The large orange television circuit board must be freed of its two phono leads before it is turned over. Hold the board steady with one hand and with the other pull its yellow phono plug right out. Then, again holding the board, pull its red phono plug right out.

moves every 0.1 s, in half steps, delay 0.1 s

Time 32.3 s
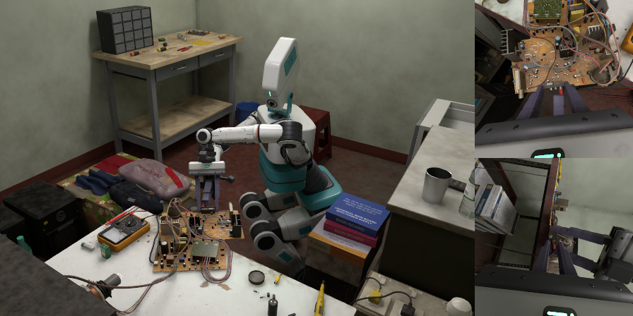C528 R474708551496500400500400500020e481716693 L477711546504591458400500491053e547640559

R500500500500500500480
R500500500
hold
hold
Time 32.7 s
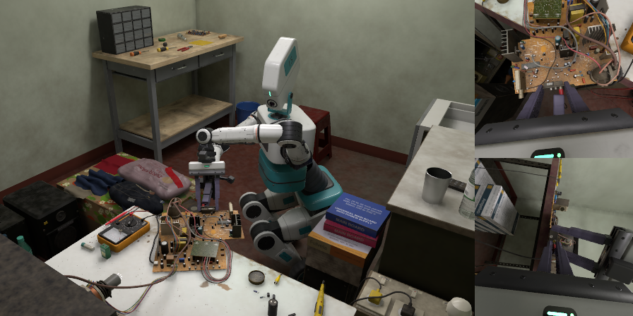C528 R474709551495500400499400500009e481716693 L477711546504591458400500491053e547640559

hold
hold
hold
hold
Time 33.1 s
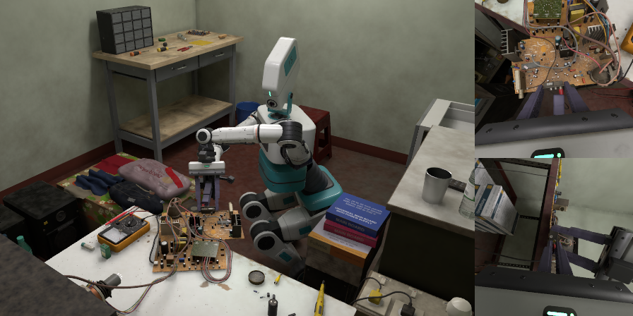C528 R474709551495500400499400500009e481716693 L477711546504591458400500491053e547640559

R500496500
hold
hold
R500496503
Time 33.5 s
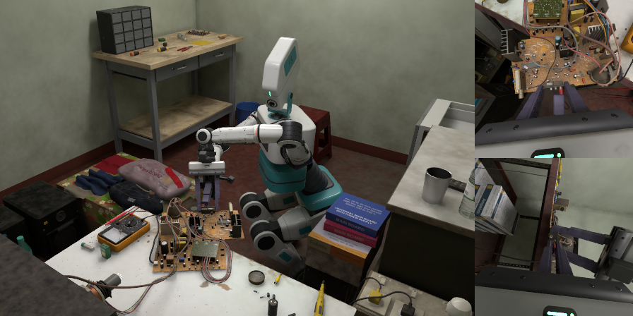C528 R474709551495500400499400500009e480716693 L477711546504591458400500491053e547640559

R499496508
R497496515
R498496523
R499502530
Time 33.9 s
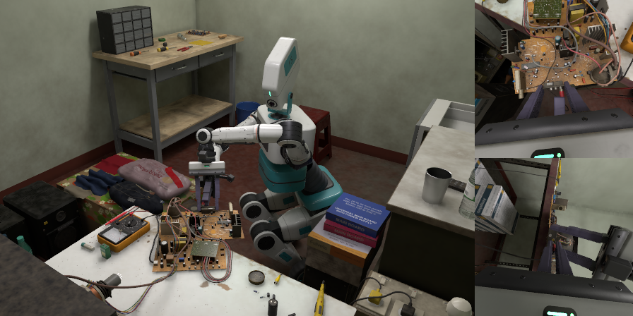C528 R473708554495500400500400500009e479717696 L477711546503591458400500492053e547640559

R497504531
R498502520
R501502507
hold
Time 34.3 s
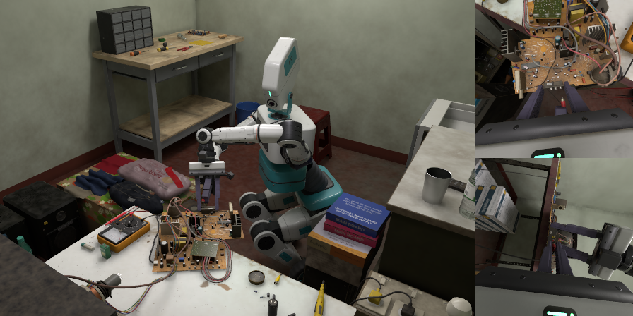C528 R473708558495499400499400501009e478720700 L477711546503591458400500492053e547640559

hold
hold
hold
hold
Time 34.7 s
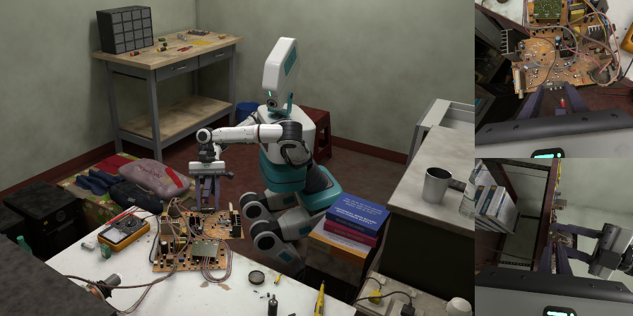C528 R473708558495500400499400500009e478720700 L477711546503591458400500492053e547640559

R499502498
hold
hold
hold
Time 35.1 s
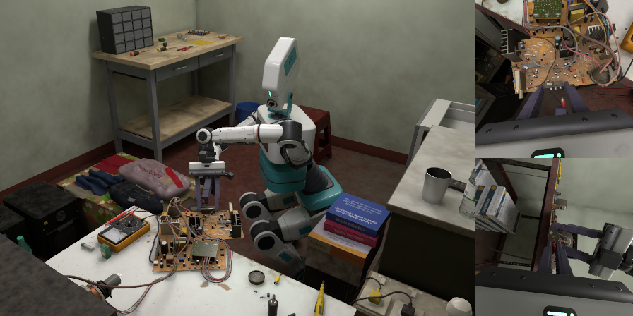C528 R473708558495500400500400501009e478720700 L477711546503591458400500492053e547640559

L505500493500504500500
L508500485500510500500e517516480
L514500473500518500500e533524470
L519500463500524500500
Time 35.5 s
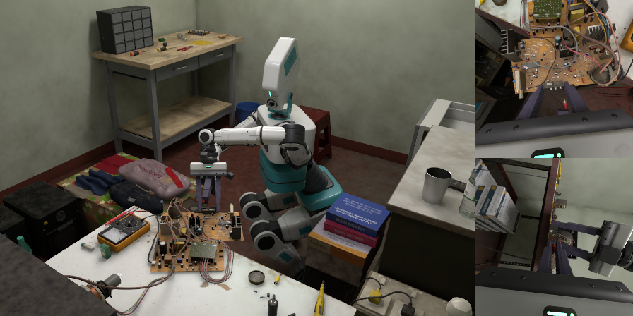C528 R473709558496500400499400500009e478720700 L478711544501591458400500497053e549641557

L522500451500530500500
L520500442500534500500
L518500433500534500500
L514500426500534500500
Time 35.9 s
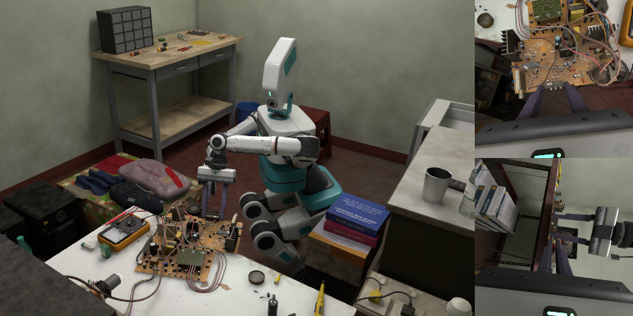C528 R473708558495500400499400500009e478720700 L482711533491591459402500522053e561648549

L508500418497534500500
L504500417497534500500
L501500419497532500500
L500500428497526500500e514540486
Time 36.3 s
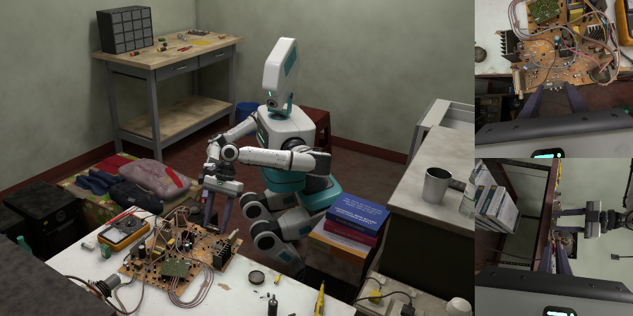C528 R473708558495500400500400500009e478720700 L484711516480591464412499548053e571660543

L498500444497518500500
R500500500 L498500463497510500513
L498500481497504500500
L499500493
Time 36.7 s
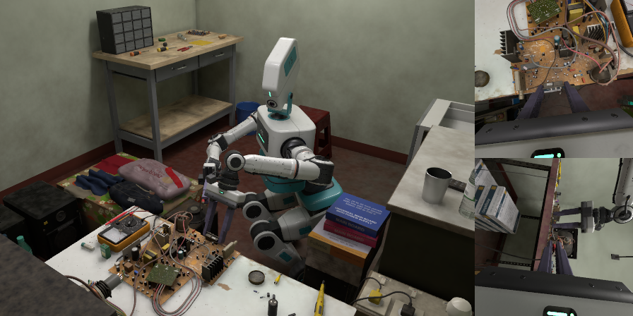C528 R473708558495500400499400500009e478720700 L484711506475591467419499559053e573666541

hold
hold
hold
hold
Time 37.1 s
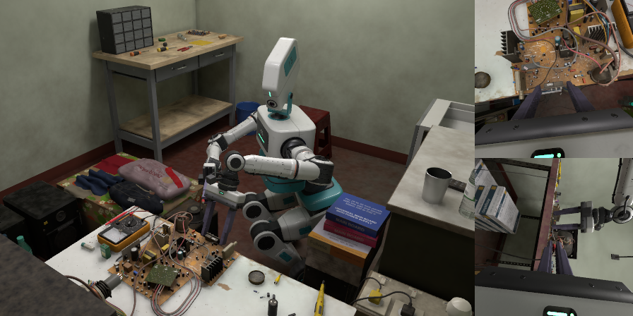C528 R473709558495500400499400500009e478720700 L484711505475591466419500559066e573666541

hold
L504476505503498500500
L506454513504494499500
L502442534509484498500
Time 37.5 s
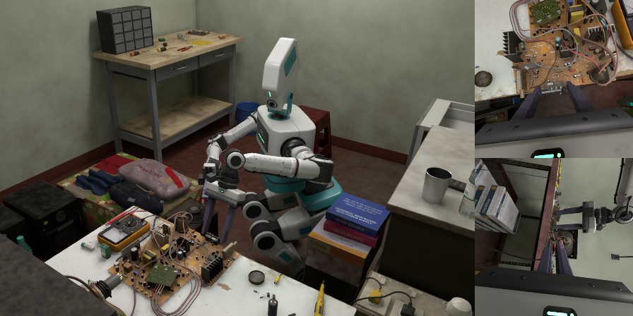C528 R473709558495500400499400500009e478720700 L484708506476591467418499558066e572665541

L499446558516476494460
L487454581519472492460
L473464595519470492460
L463476603521470493500
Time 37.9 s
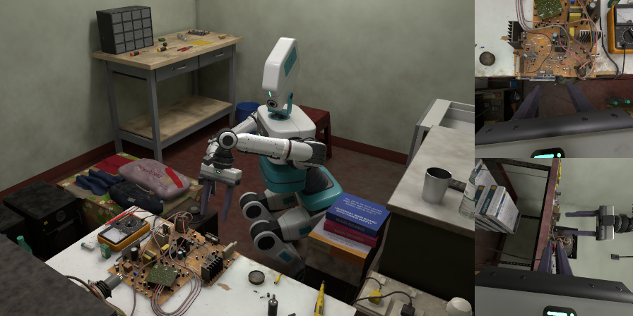C528 R473709558495500400499400501009e478720700 L482697520485595474409498542066e566652547

L462488604522472495500
L462500604521472493476e442474530
L460510603519472495500e444482526
L471522587519472495500
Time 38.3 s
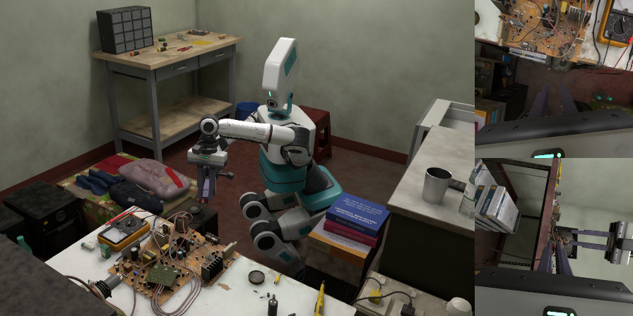C528 R473708558495500400499400500009e478720700 L474695543495599486402498520026e553643555

L484526562519474495500
L493518532513482497500
hold
hold
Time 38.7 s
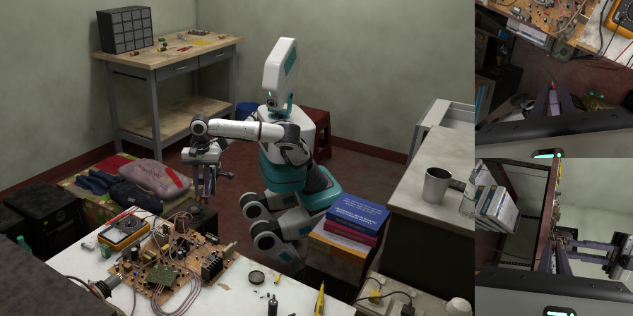C528 R473709558495500400499400500009e478720700 L471699555500600496400500504024e545641558

L500500500
hold
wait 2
L503524500500502500500
L504546499
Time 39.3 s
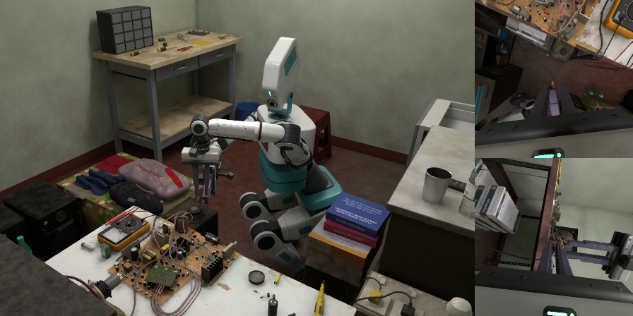C528 R473709558495500400499400500009e478720700 L471699555500600496400500504024e545641558

L503548497
L500534500
L500522500
L502514499
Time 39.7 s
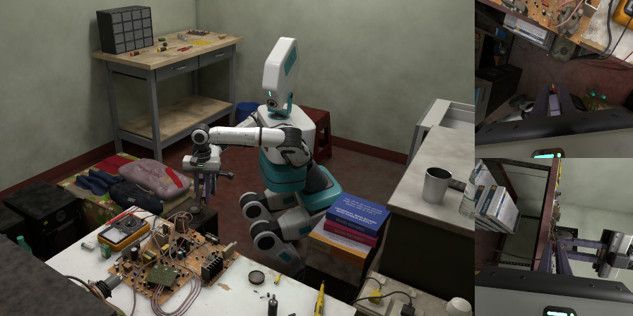C528 R473709558495500400499400500009e478720700 L471708555500600496400500505024e546644556

L500506500
hold
L500500500
L500500500502500499476
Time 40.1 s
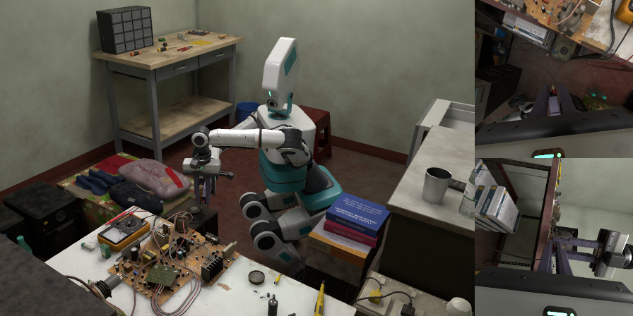C528 R473709558495500400499400500009e478720700 L471710555500600496400500505024e547644555

hold
hold
hold
hold
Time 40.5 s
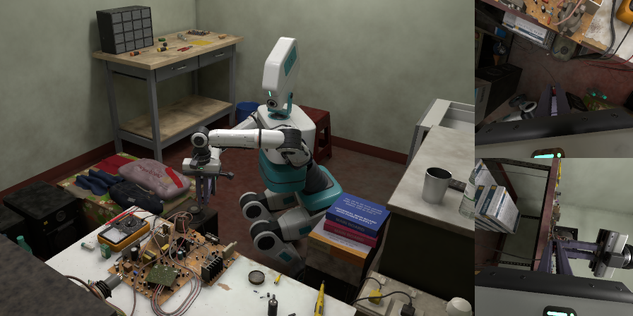C528 R473708558495500400499400500009e478720700 L471710555500600497400500505010e546644555

hold
hold
hold
R500500500500498500515
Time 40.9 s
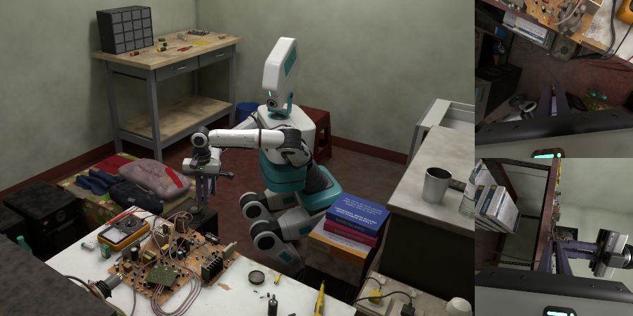C528 R473709558495500400499400501009e478720700 L471710555500600497400500504010e546644555

hold
hold
hold
hold
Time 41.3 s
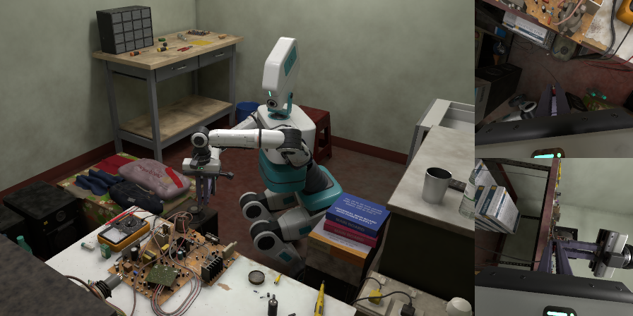C528 R473708558496499400500400501015e478720700 L471710555500600497400500504010e546644555

hold
R501500504 L509498495498502501500
R506500516 L528494484497508503500
R510500531 L551490471497514503500e555518473
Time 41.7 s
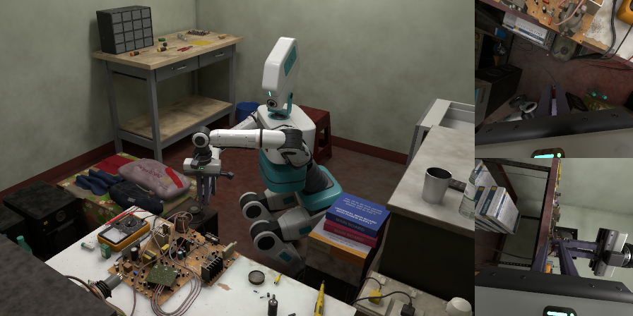C528 R474708559496499400499400501024e478720701 L474710554499600496400499507009e550645554

R511504548 L574486457494514499500e573528466
R508504566501502502540 L586486444492514499500
R511498579500500500540 L588484443492516499500
R504500580500500500540e490520573 L584486438494516499500
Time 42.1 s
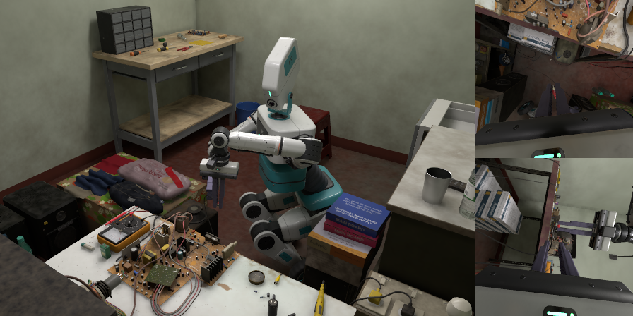C528 R477708570496500400500400500026e478726709 L488707545496600493401497517009e563650548

R501502561500502500540e492510559 L580486434493514498500
R505500535500500500540e496504532 L576488432493514498500e559538490
R501500514500498500540 L569490427493514498500e558514504
R501498504500498500540 L564490421494514499500e556502511
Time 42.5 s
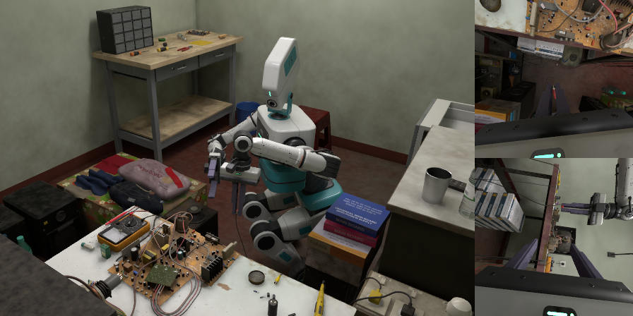C528 R477709582496500400499400500104e476729721 L507704528494599489404497530009e581662543

R502500499500500500524 L556490414493512501500e548486517
L548492408493512501500e534480519
L536494403493514501500e512490508
L520500398493514501500
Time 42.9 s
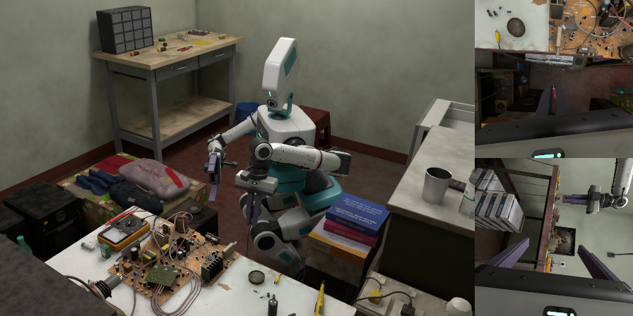C528 R477709582496500400499400500128e476730721 L516703512492599486408498538009e588661546

L503504397493514501500
L485506398491514502500
L472508401491514502500
L463508408491514502500
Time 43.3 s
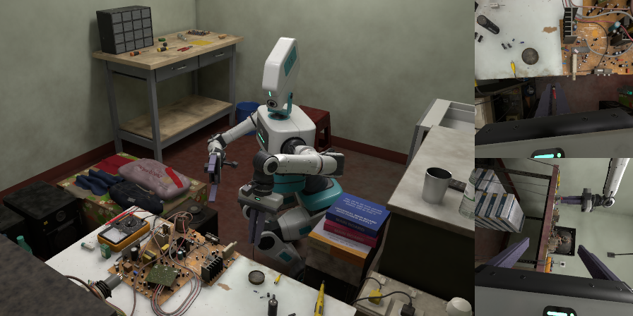C528 R477709582496500400499400500128e476730721 L515704488489598484413499549009e578660544

L457510424490514503500
L461514444491512505500
L477524469
L491530489
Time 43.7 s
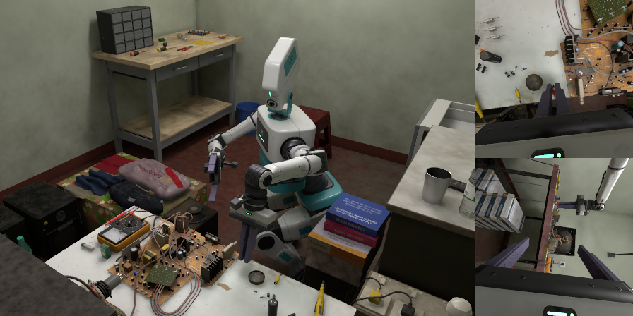C528 R477709582495500400499400500128e476730721 L508708476486597481417499556009e568659543

L496528498
L497522500
L500518500
L500516500500500500510
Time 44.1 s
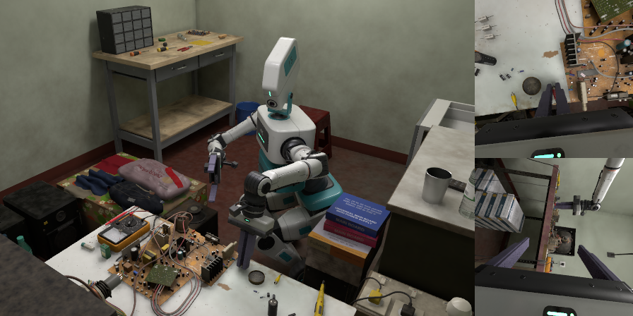C528 R477709582496500400499400500128e476730721 L508712476486597480417499556009e568661542

hold
hold
hold
hold
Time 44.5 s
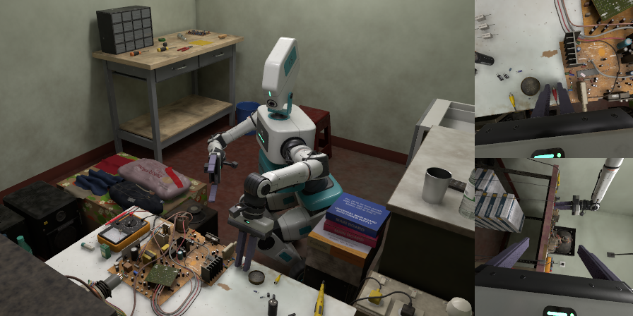C528 R477709582496500400499400500128e476730721 L507713476485597480417499556019e569662542

hold
L504490499
L507472502
L510446515
